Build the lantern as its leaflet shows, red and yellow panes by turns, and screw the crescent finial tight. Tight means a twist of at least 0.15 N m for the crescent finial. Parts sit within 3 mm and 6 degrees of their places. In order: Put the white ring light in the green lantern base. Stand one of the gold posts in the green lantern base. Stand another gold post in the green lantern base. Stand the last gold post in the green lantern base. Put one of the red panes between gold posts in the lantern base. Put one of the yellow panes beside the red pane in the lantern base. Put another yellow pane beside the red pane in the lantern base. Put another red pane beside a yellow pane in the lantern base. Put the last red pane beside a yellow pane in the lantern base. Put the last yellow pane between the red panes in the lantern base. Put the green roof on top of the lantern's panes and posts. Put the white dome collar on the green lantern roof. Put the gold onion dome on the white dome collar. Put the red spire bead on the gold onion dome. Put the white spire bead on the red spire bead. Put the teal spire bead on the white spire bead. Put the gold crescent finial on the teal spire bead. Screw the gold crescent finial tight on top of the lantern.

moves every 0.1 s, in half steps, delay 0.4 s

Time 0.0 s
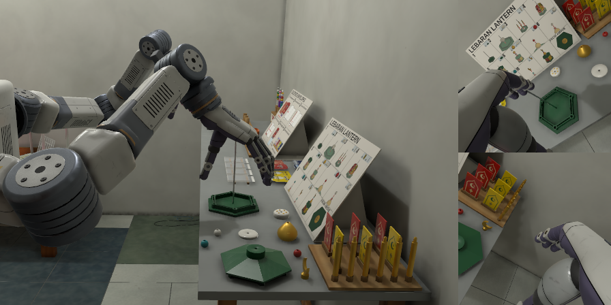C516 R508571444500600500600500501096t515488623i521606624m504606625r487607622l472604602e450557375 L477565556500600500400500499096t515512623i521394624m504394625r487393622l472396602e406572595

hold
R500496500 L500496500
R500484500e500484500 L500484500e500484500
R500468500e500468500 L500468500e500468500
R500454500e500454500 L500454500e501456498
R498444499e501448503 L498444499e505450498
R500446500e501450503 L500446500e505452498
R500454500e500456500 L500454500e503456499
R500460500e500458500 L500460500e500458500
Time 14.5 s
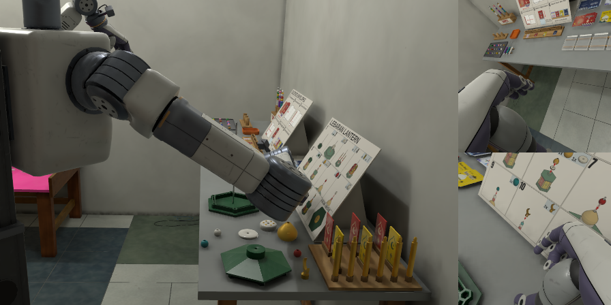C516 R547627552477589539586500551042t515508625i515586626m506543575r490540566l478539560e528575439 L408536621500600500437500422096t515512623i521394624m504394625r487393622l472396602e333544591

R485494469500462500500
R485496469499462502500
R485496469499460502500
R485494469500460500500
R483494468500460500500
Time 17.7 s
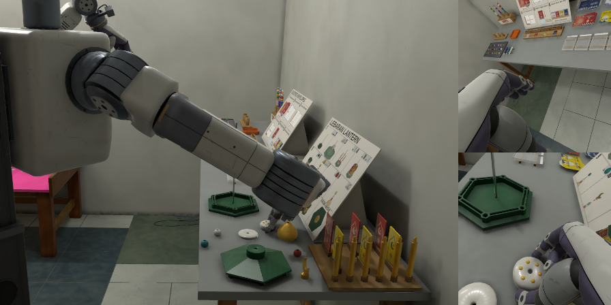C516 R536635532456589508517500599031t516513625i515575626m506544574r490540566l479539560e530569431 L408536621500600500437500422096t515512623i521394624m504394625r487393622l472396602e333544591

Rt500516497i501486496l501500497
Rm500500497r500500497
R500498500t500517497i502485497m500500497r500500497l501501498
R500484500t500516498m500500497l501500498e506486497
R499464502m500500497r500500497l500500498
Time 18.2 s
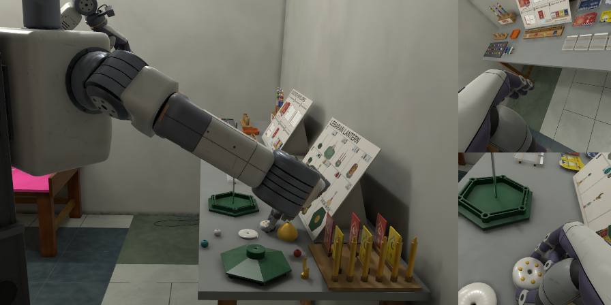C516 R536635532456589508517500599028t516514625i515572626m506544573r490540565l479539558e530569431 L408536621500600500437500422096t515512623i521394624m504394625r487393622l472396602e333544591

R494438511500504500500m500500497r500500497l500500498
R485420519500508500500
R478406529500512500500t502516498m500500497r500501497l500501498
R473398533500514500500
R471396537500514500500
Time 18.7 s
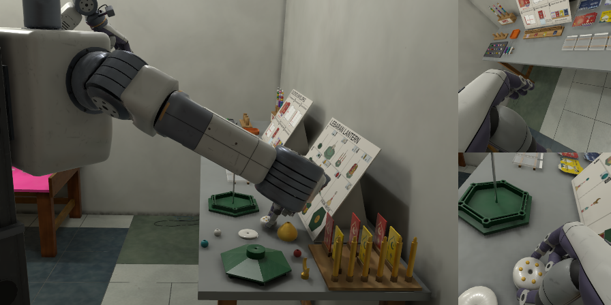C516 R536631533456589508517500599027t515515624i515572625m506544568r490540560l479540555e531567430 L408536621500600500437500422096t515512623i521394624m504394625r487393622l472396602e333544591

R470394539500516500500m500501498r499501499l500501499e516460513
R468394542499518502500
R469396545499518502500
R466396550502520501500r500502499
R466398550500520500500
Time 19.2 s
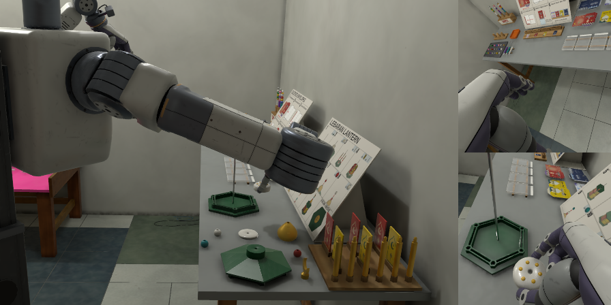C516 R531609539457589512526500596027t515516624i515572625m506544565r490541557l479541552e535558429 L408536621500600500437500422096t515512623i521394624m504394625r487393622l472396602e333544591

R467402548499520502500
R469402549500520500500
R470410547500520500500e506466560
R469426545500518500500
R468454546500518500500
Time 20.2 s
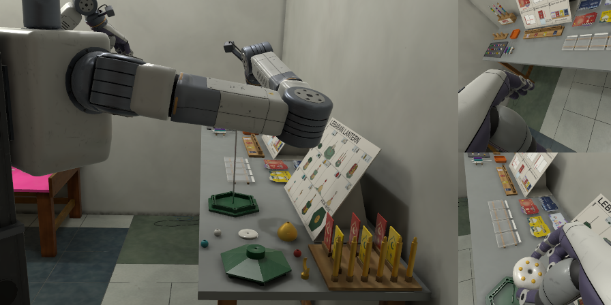C516 R514562565463589527558500581028t515516624i515572625m506545563r490543556l478541551e539543453 L408536621500600500437500422096t515512623i521394624m504394625r487393622l472396602e333544591

hold
hold
hold
R500502500
R499506502499500502500
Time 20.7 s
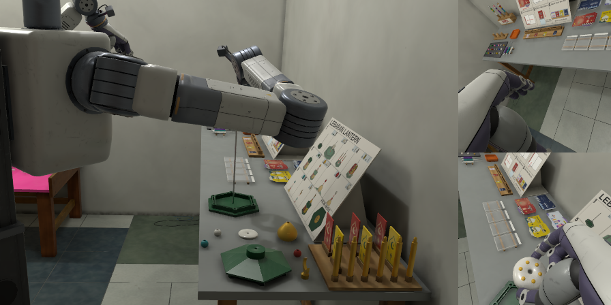C516 R512565569465589529563500577028t515516624i515572625m506545563r490543556l478541551e538545459 L408536621500600500437500422096t515512623i521394624m504394625r487393622l472396602e333544591

R499508502
R499510502
R499510502
R500510500
R500510500
R501510498
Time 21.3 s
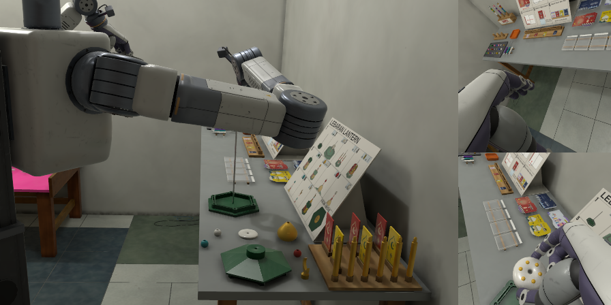C516 R512566569464589528563501578028t515516624i515572625m506545563r490543556l478541551e538545459 L408536621500600500437500422096t515512623i521394624m504394625r487393622l472396602e333544591

R500508500
R500504500
hold
hold
R500522500
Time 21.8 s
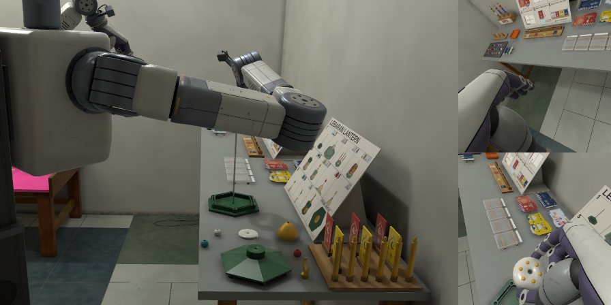C516 R512569569464589528563501578028t515516624i515572625m506545563r490543556l478541551e537547459 L408536621500600500437500422096t515512623i521394624m504394625r487393622l472396602e333544591

R500546500
R500576500
R500592500t503516498e493536487
R500606500e491540486
R500608500e488544489
R500610500e484548491
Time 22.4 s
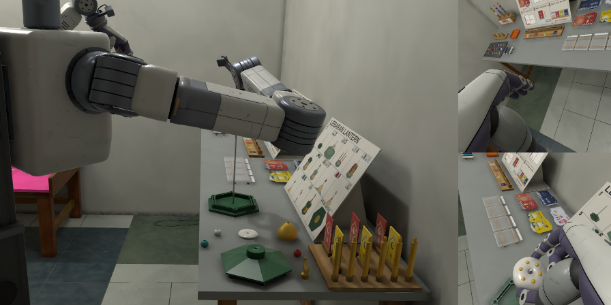C516 R511574570464589528563501578028t515516624i515572625m506545563r490543556l478541551e537549458 L408536621500600500437500422096t515512623i521394624m504394625r487393622l472396602e333544591

R500610500e483548493
R498610499e482548495
R498610499e479548498
R500604500t500516498e478544499
R500592500e478540502
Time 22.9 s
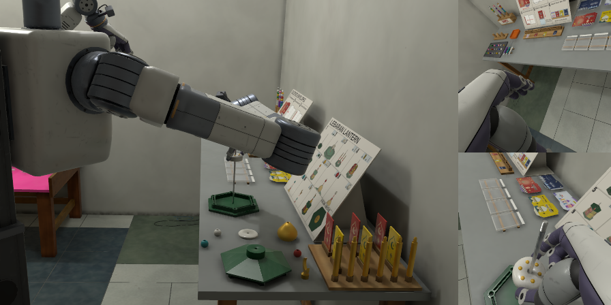C516 R512597570464589528563501578028t517516625i515572625m506545563r490543556l478541551e534560456 L408536621500600500437500422096t515512623i521394624m504394625r487393622l472396602e333543591

R499568502e485530503
R500544500e490518502
R500524500t501511498i501489498l500500499
R498514499t500507499i500493499
Rm500500501r500500501l500500501
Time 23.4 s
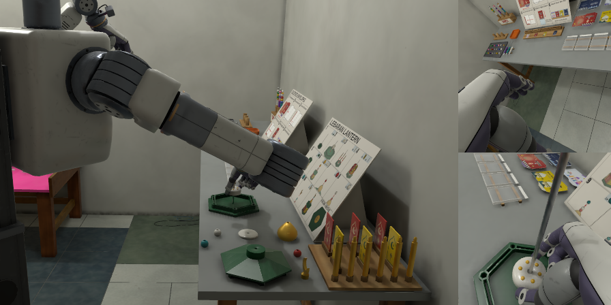C516 R512626570464589528563501578028t517516625i515572625m506545563r490543556l478541551e529571456 L408536621500600500437500422096t515512623i521394624m504394625r487393622l472396602e333544591

R500502500t501509499i501491498
Rt501511499i501489498l501500501
Rt501512499i502488498m500500499r500500499
Rt501514498i502487497l500500499
Rt500507499i501493499
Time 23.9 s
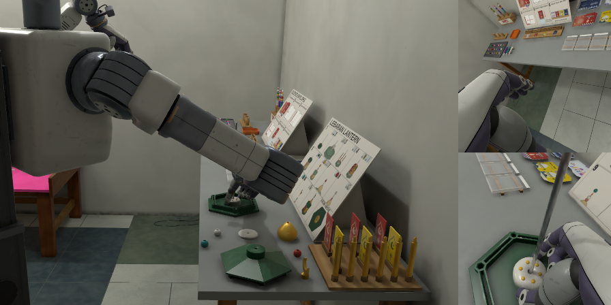C516 R511633570464589528563501578028t516515624i515573625m506545563r490543556l478542551e527574456 L408536621500600500437500422096t515512623i521394624m504394625r487393622l472396602e333544591

Rt500499500i499500500m500500501r500500501l500500501
Rt500498500i499502500r500500501l500500501
Rt500496500i500505500
R500502500500500500500t500493500i500511500m500499503r500500502l500500501
Rt500494500i501512500m500499506r500498504l501499504
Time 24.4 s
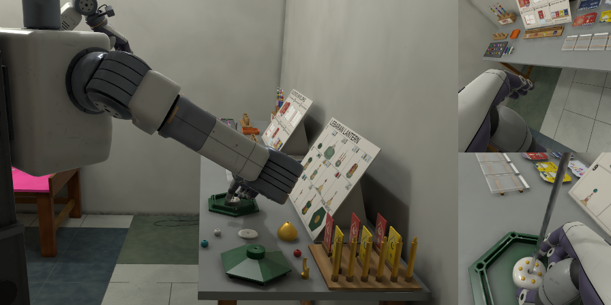C516 R511633570465589528563501578028t516515625i515573625m506545563r490543556l478542551e527574456 L408536621500600500437500422096t515512623i521394624m504394625r487393622l472396602e333544591

Rt499499500i500511500m500500506r500500504
Rm500500506r500498505l501498505
Ri500501500m500500505r500498505l501499504
Rt500507500i501492500m500500503
Rt500512499i501486499m500500498r500500499l500500499
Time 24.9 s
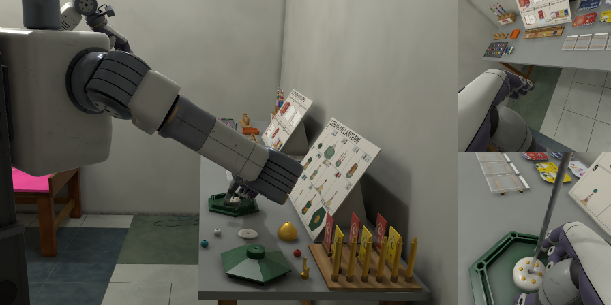C516 R511633570465589528563500578041t516508625i515584625m506544568r490542560l478541554e527574456 L408536621500600500437500422096t515512623i521394624m504394625r487393622l472396602e333544591

Rt500515499i501484499r500500497l500500497
Rt500509499i500491499m500500497l501500497
Rt499493500i499509500m500500503r500500502l500500502
Rt499491500i499511500r500500502l500500502
Rt498491500i499511500r500500502
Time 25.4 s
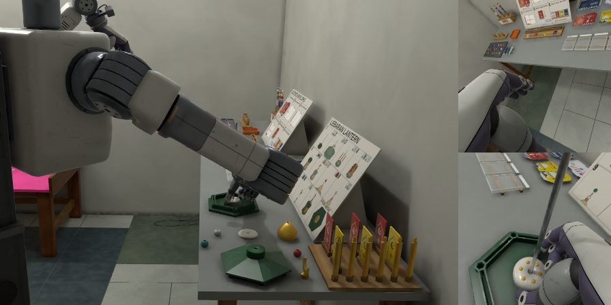C516 R511633569464589528563501578029t516516624i516577625m506544572r490540564l479539558e527574456 L408536621500600500437500422096t515512623i521394624m504394625r487393622l472396602e333544591

R500500500t499494500i500503500r500500502l500500501
R503494499t499496500i500499501
R508476493t499498500
R515458481499500497500t500505500i500494500
R522452459497498494500t500505500i500496500
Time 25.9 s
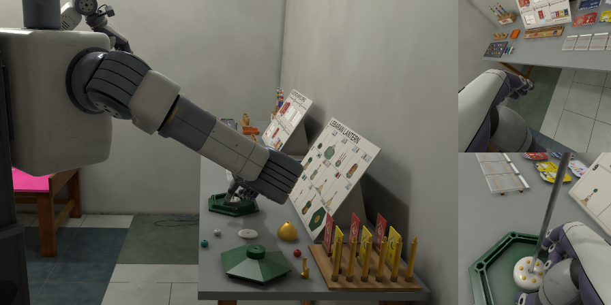C516 R511633570464589528563501578041t515509624i515586625m506544574r490540565l478539558e527574456 L408536621500600500437500422096t515512623i521394624m504394625r487393622l472396602e333544591

R526456439495496488500t500512500i500495500
R531456421492494485500t500509500i500495500
R535454410491492484500t500510500i500489500e526444423
R537452406489492483500t500508500i500494500e521438423
R539454405487492482500t500509500i500494500
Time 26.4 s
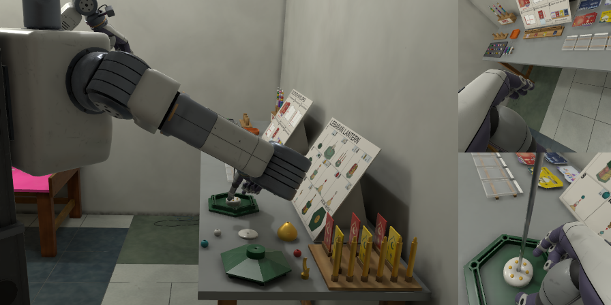C516 R515625564467591527563500578036t515511624i515581626m506544574r490540566l478539559e530570452 L408536621500600500437500422096t515512623i521394624m504394625r487393622l472396602e333544591

R548460410488492480500t501503500i500494500
R560468414488492480500t500503500i500494500
R570476420489492483500i500496499
R579484424489492483500t500501500i500498500
R583490429489492483500t500502499i500496499
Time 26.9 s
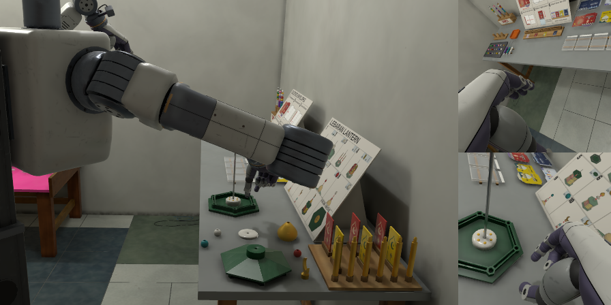C516 R525614540481597517557497582017t515525624i515571626m506544574r490540566l478539559e535557433 L408536621500600500437500422096t515512623i521394624m504394625r487393622l472396602e333543591

R583490431490492481500t501506498i501492498m500500498r500501498l501500499
R583488429490494481500t500501500i500501500m500500501r500501500l501500501
R583488429490494481500i500503501m500500501
R586488428490494481500r500500501l500500501
R584490432489492483500
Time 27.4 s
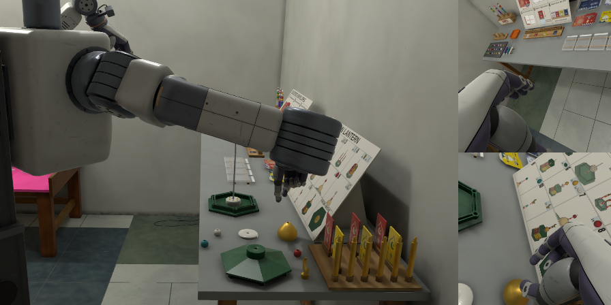C516 R544609520496600507551496586012t515527624i515564625m506544574r490540566l478539559e534546415 L408536621500600500437500422096t515512623i521394624m504394625r487393622l472396602e333543591

R585490430489492483500
R583490429490494481500
R584492427488494480500
R584492427488492480500
R583490429490492481500
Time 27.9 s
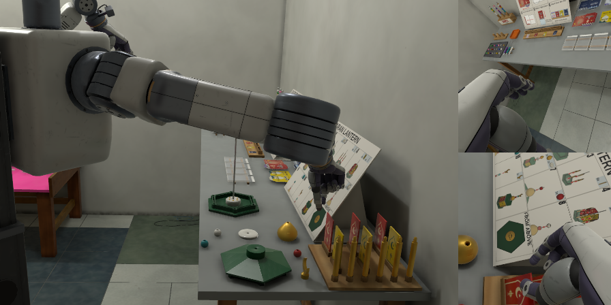C516 R564606503511599499545496589012t515528624i516566626m506544575r490541566l479539560e530539404 L408536621500600500437500422096t515512623i521394624m504394625r487393622l472396602e333543591

R583490429490494481500
R583490429490494481500
R583492431490492481500
R574498438491494484500
R560508451491496486500
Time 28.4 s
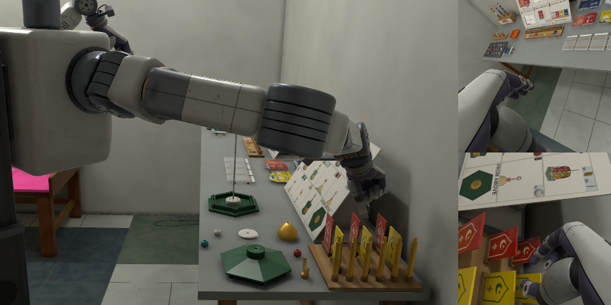C516 R587604485528596491539497592012t515527624i516566626m506544575r490541566l479539560e527535397 L408536621500600500437500422096t515512623i521394624m504394625r487393622l472396602e333543591

R539522469496496491500
R520528484498498495500
R507518495
hold
hold
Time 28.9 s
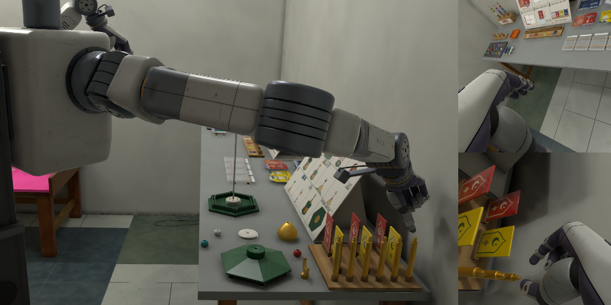C516 R608603467543589485534500594012t515527624i516566626m506544575r490541566l479539560e526534396 L408536621500600500437500422096t515512623i521394624m504394625r487393622l472396602e333543591

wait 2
R500518500t500501500
R499534502498498499500i499499500
R499542502t500505499i500494499m500500499r500500499l500500499
R500536500t500501500i500499500m500500499r500499500l500499500
R500522500m499500500l500499500
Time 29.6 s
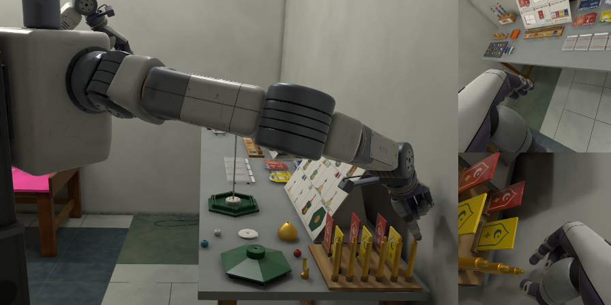C516 R609606466544588485533500594012t515527624i516566626m506544575r490541566l479539560e526535397 L408536621500600500437500422096t515512623i521394624m504394625r487393622l472396602e333543591

R500508500m500500501l500500501
Rl500501500
Rt500504500i500495500
Rt500505500
Ri500494500
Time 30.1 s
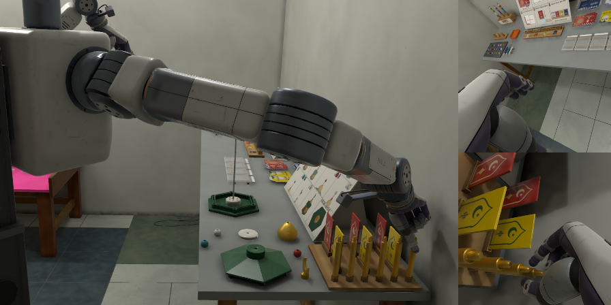C516 R609614466545588484532500595008t515530624i516563625m506544574r490540566l479539560e528537399 L408536621500600500437500422096t515512623i521394624m504394625r487393622l472396602e333543591

Rt500504500i501494500
Rt500504500i501494500
Rt500502499i500496499m500500499
Rt501507498i501493497m500500498r500501498l501500498
Rt501512496i502489495m500500497r500500497
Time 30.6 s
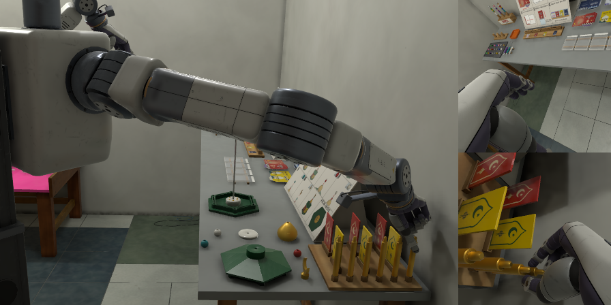C516 R609614466545588485532500595003t515533624i516559626m506544575r490540566l478539560e528537399 L408536621500600500437500422096t515512623i521394624m504394625r487393622l472396602e333543591

Rm500500497r500500497l501500497
Rt501513496i502489496m500500497r500500497
Rm500500497r500500497l500500498
Rm500500497r500500497l500500498
Rm500500497r500500497l500500498
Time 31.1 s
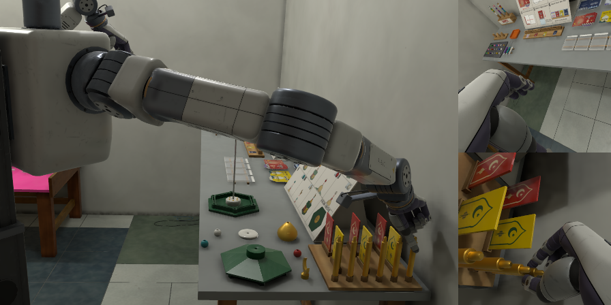C516 R609614466545588485532500595001t515534624i516557625m506544573r490540565l479539558e528537399 L408536621500600500437500422096t515512623i521394624m504394625r487393622l472396602e333543591

hold
R500490500m500500497r500501497l500501498
R500472500
R499444502500504500500
R494420506500508500500t502512496m500500497r499501499l500501498
R490402510500510500500
R489390512500512500500
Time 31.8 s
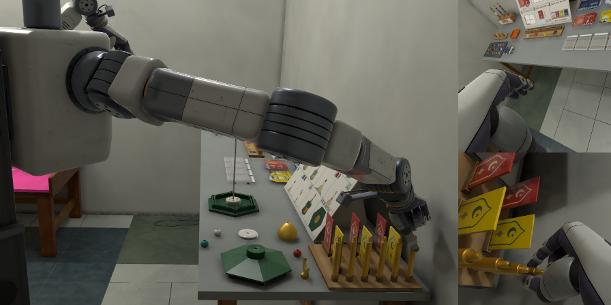C516 R609613467545588485532500595001t515535624i516557625m507544566r491540558l479540553e528537399 L408536621500600500437500422096t515512623i521394624m504394625r487393622l472396602e333543591

R488392514499514502500t501511497m500501499r500501499
R487402520499514502500
R479420530500514500500
R470448543500512500500
R456472560500512500500
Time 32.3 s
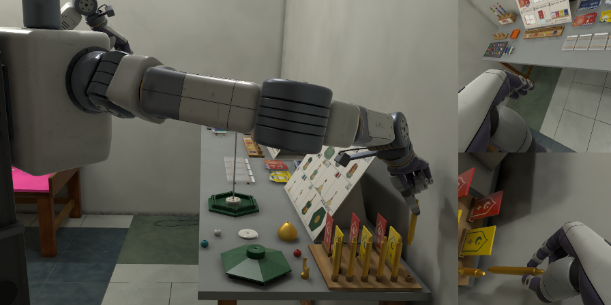C516 R607590468544588481540500592001t515535624i516557625m507544563r490541557l478541551e525532395 L408536621500600500437500422096t515512623i521394624m504394625r487393622l472396602e333543591

R442494578500512500500
R437508589500512500500
R433514596500512500500
R431514595500512500500e532528572
R431514595500512500500e531526578
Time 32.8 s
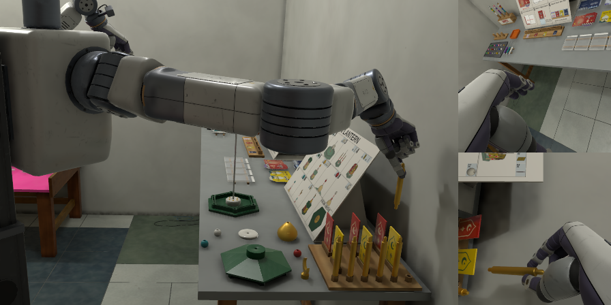C516 R601575477541588477549500587001t515535624i516557625m507545563r490542556l478541551e527532397 L408536621500600500437500422096t515512623i521394624m504394625r487393622l472396602e333543591

R431514595500514500500e530526589
R431514595498514499500
R431514595498512499500
R432514593500512500500
R432514593499512502500
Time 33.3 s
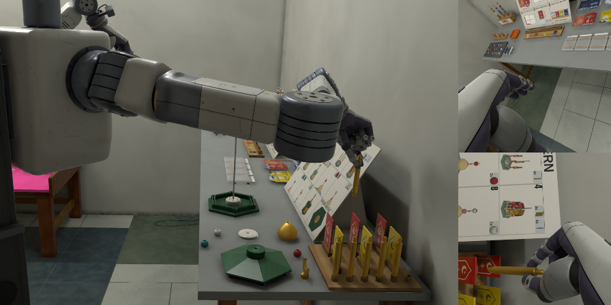C516 R582578503538588473559500581001t515535624i516557625m507545563r490542556l478541551e534539412 L408536621500600500437500422096t515512623i521394624m504394625r487393622l472396602e333543591

R431514595499512502500t502512496r500501499
R432514593500512500500e493518614
R431514595500512500500e486512615
R432512593501512498500
R431514595500512500500
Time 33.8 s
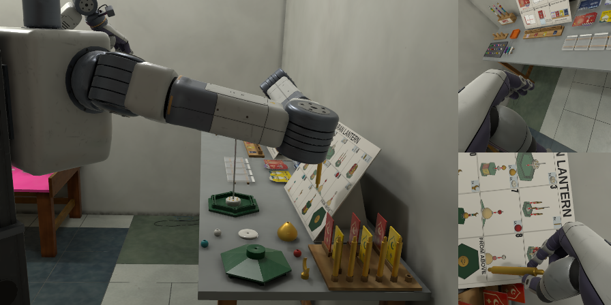C516 R566582524535588469567500574001t515535624i516557625m507545563r490542556l478541551e539547439 L408536621499600500437500422096t515512623i521394624m504394625r487393622l472396602e333543591

R432514593500512500500
R432514593500512500500
R432514593501512498500e443500610
R431514595501514498500
R438518585500512500500
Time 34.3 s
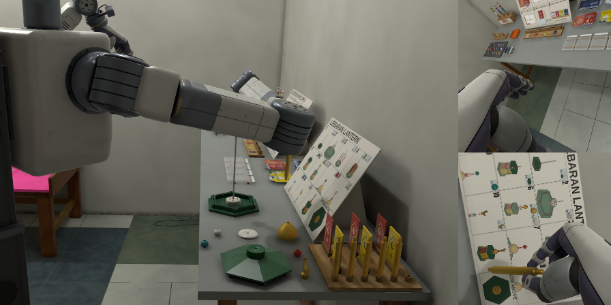C516 R546586551530588464576500565001t515535624i516557625m507545563r490543556l478541551e534551468 L408536621499600500437500422096t515512623i521394624m504394625r487393622l472396602e333544591

R450530568500510500500
R466550550500508500500
R478574533501508498500
R490582519501506498500
R495576509502504501500
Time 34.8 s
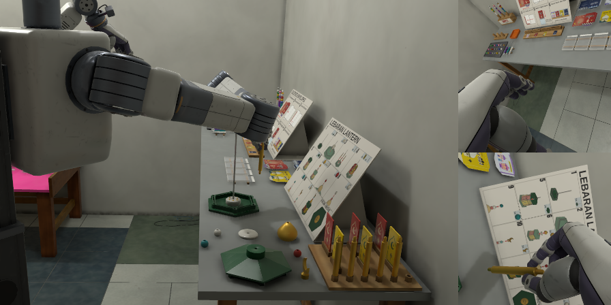C516 R530590573526588461583501556001t515535624i516557625m507545563r490543556l478541551e519552496 L408536621500600500437500422096t515512623i521394624m504394625r487393622l472396602e333543591

R498552504502502501500
R500526500
hold
hold
hold
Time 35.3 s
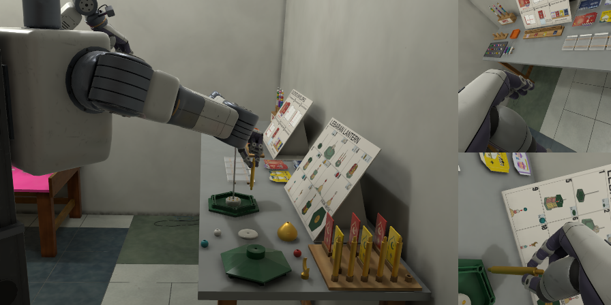C516 R525607580524588459586500551001t516535624i516557625m507545563r490543556l478541551e507559504 L408536621500600500437500422096t515512623i521394624m504394625r487393622l472396602e333543591

R500502500
R498506499501500498500e502496501
R498508499500500496500
R499508497
R499510497
R498510499
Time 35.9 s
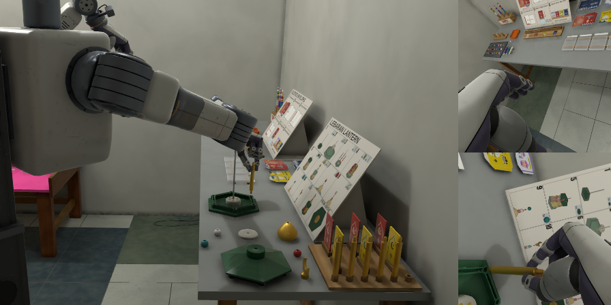C516 R525609580524588460586500551001t516535624i516557625m507545563r490543556l478541551e506561504 L408536621500600500437500422096t515512623i521394624m504394625r487393622l472396602e333543591

R500510500
R500510500
R500510500
R499510502
hold
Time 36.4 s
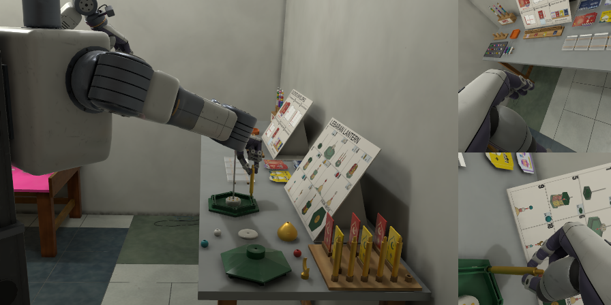C516 R525611579526588460586498551001t516535624i516557625m507545563r490543556l478541551e506561504 L408536621500600500437500422096t515512623i521394624m504394625r487393622l472396602e333543591

R500502500
hold
hold
Rt501506498i501494498
Rt501500500i500499500
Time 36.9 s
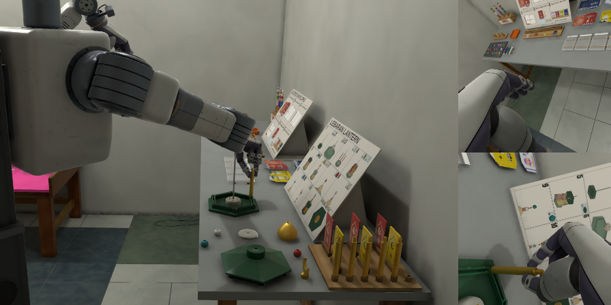C516 R525614580526588460586498551001t516535624i516557625m507545563r490543556l478541551e505562504 L408536621500600500437500422096t515512623i521394624m504394625r487393622l472396602e333543591

Rt500498500i500502500
Rt500496500i500504500
Rt500494500i499508500m500500502r500499502l500499501
Ri499507500m500501504r500498506l501497503
Rt500498500i499504500m500499504r500498506l500498505
Rm500498507r500497504
Rm500498506r500500504l500500502
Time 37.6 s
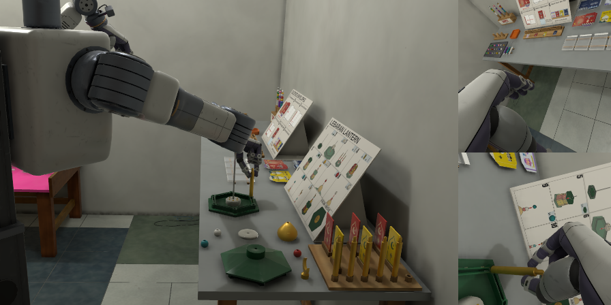C516 R525614579526588460586498551004t516532624i516559626m507545563r490543556l478541551e506562504 L408536621500600500437500422096t515512623i521394624m504394625r487393622l472396602e333543591

Rm499501504l500501503
Rm499500502r500501503
Rm500500502l501500502
Rm500500502r500500502l501500501
Rm500500502
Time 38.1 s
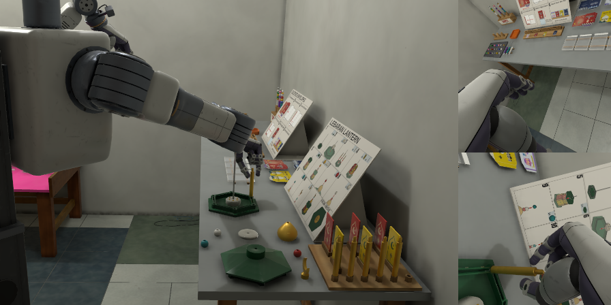C516 R525614579526588460586498551011t516528624i515566626m507543570r490539562l478539556e506562504 L408536621500600500437500422096t515512623i521394624m504394625r487393622l472396602e333543591

Rl500500501
R500498500
R500478500
R500454500
R506430497500498500500
R512418491500494500500t500499500
R522412485500490500500
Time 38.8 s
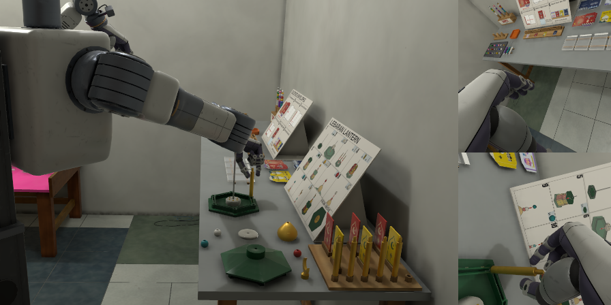C516 R525614579526588460586498551011t516529624i515566626m506543574r490540566l479539559e506562504 L408536621500600500437500422096t515512623i521394624m504394625r487393622l472396602e333543591

R528418474499486502500e550462466
R538438459501482503500e562472445
R545460442501476503500e568486423
R552484424500472504500e571502397
R557494410498470504500e569502380
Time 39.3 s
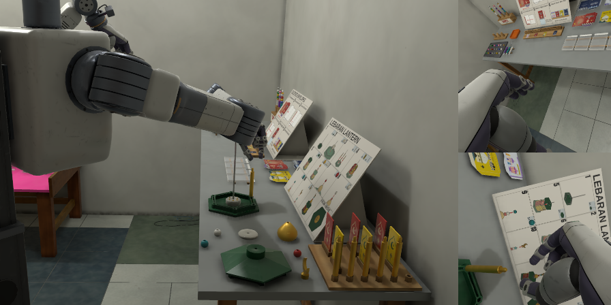C516 R527597578528588461584498555011t516528624i515566626m506543574r490540566l479539559e512555502 L408536621500600500437500422096t515512623i521394624m504394625r487393622l472396602e333543591

R561500403500468504500e563498370
R563498404500466504500
R561500403500466504500
R560498405500468504500
R562498406500468504500
